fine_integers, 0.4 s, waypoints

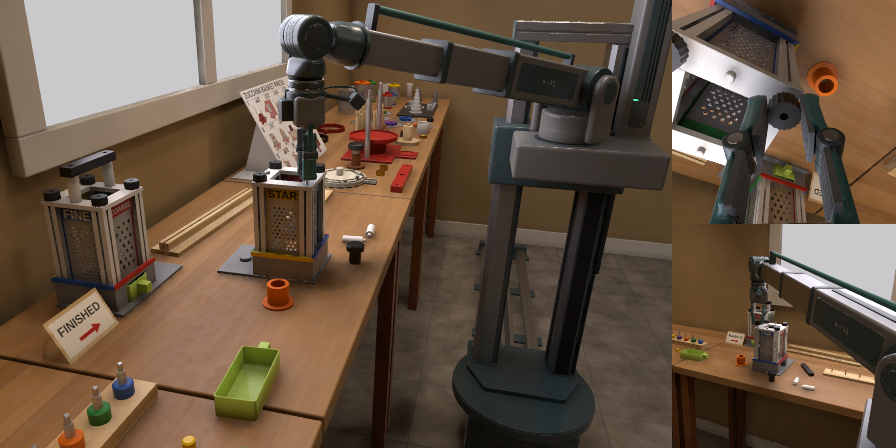R 637 -523 228, 0 0 -100, 86 52 0, 24. Base. Camera 1564 -239 508, -90 -22 -37, -24 97 2
63706,-52343,22788,15426,27361,78,2416,0,0,0

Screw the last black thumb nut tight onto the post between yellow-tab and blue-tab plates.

63681,-52340,22276,15453,27342,73,1807,1,0,0
